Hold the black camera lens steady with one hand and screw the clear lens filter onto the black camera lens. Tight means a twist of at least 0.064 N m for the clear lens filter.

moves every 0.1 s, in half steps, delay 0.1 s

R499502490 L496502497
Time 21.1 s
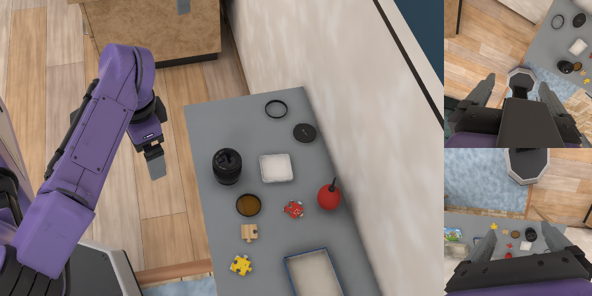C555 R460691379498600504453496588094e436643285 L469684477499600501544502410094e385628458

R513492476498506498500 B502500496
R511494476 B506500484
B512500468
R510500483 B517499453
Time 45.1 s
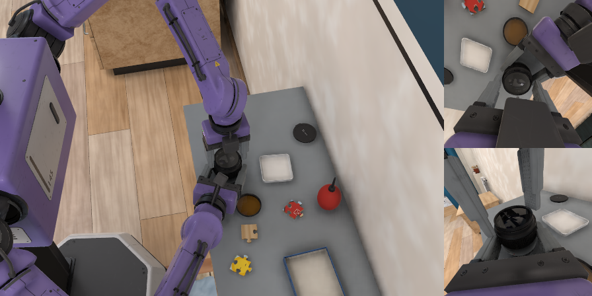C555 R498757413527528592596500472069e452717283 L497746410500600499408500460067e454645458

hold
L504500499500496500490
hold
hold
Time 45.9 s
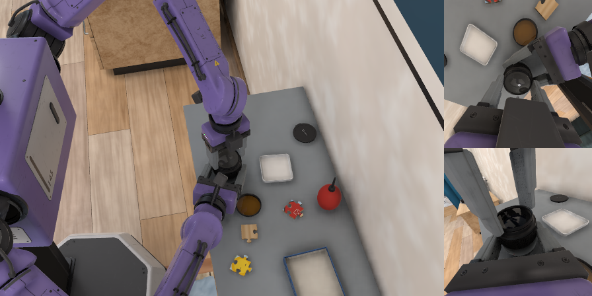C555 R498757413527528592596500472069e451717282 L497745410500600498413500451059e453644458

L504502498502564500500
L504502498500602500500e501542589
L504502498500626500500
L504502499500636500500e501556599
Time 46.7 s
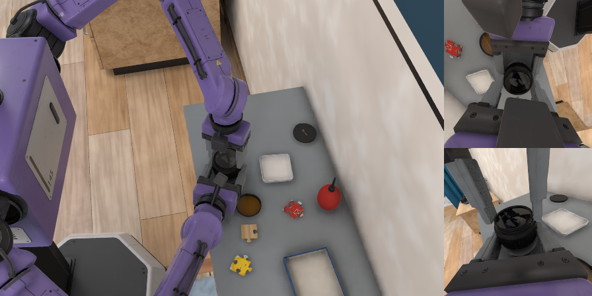C555 R498757413527528592596500472069e451717282 L497745410499600499419500558059e458656468

L504502498498638500500
L504502498498640500500e488556578
L504502498498640500500
L504502498498634498500
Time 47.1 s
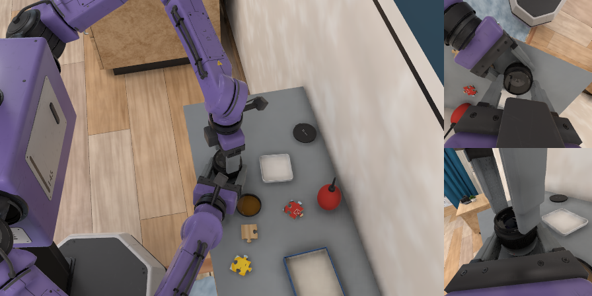C555 R498757413527528592596500472069e451717282 L497745410499600500483500598059e459663472

L504502498498622498500e483548569
L504502498498602498500
L504502498498580500500
L503502496498560500500
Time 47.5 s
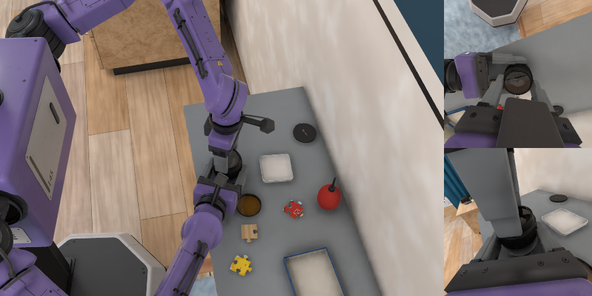C555 R498757413527528592596500472069e451717282 L497745410499600500546500589059e460668474

L503502496500544500500
L503502496500528500500
L503502496500516500500
hold
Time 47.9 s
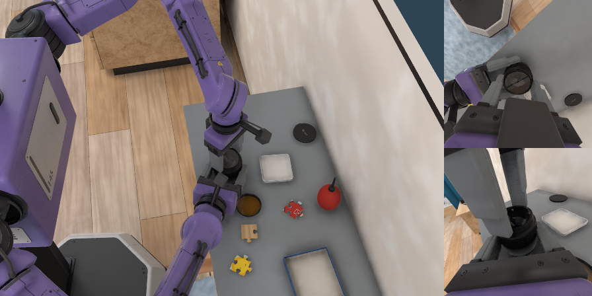C555 R498757413527527592596500471069e451717282 L497746410499600500566500575060e460670474

hold
hold
hold
R500502500502498500525 L501502496500500500518
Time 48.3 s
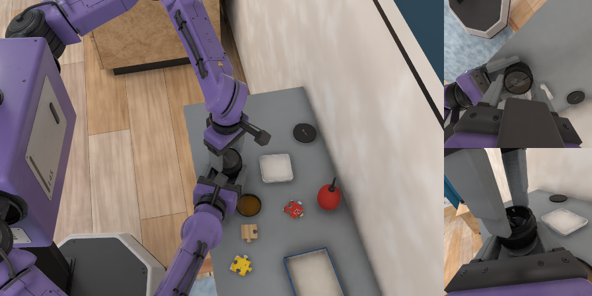C555 R498757413527528592596500471069e451717282 L497746410499600500568500574059e460670474

hold
hold
hold
R499502492 L504496498
R496500484 L504488498
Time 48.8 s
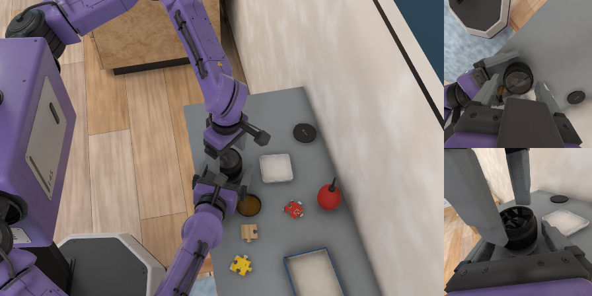C555 R498756413527527593596500472094e451718282 L497746410499600500568500574077e460670474

R492494471 L504474498
R488486457 L502458498e469496556
R485482443 L502444498
R482478436 L502434498
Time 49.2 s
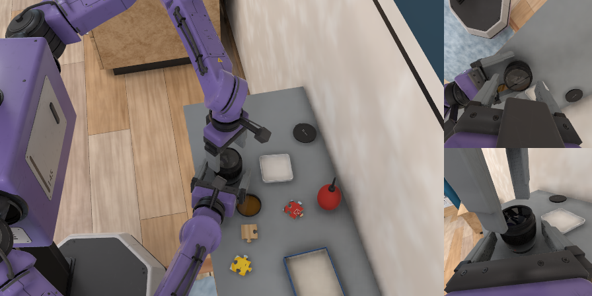C555 R497755409527527592596500472094e449715277 L497741410499600500568500574077e459667475

R481476432 L503430496
R481476434 L503430496
R484480442 L503438496
R488486453 L502452498
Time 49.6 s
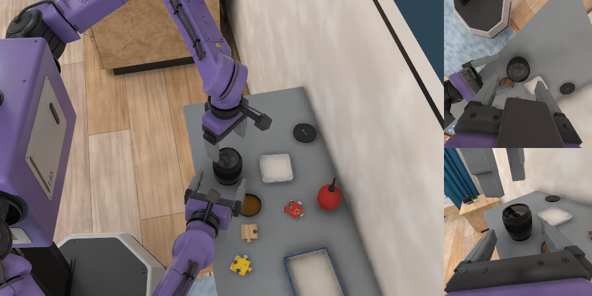C555 R494751399527527592596500472094e443710269 L497730410500600500568500574077e457662474

R492492469 L502468498
R496498482
hold
hold
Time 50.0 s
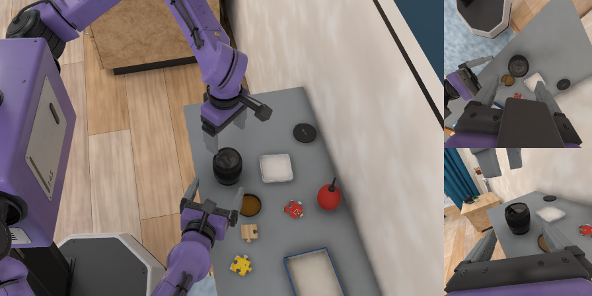C555 R492749394527527592596500472094e440708266 L497724410500600500568500574077e457660474

L504500498
hold
hold
hold
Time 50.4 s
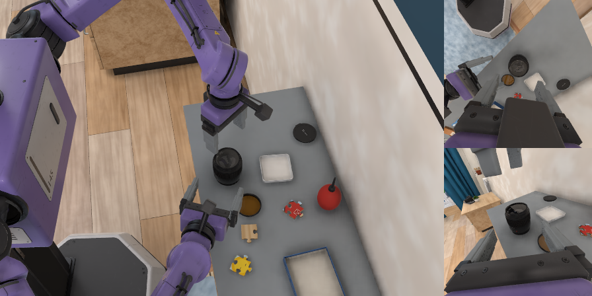C555 R492749394527527593596500472094e440708266 L497724410499600500568500574077e457660474

hold
hold
hold
hold
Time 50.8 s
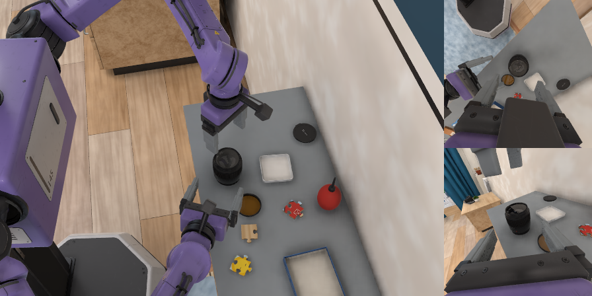C555 R492749394527527592596500472094e440708266 L497724410499600500568500574077e457660474

done
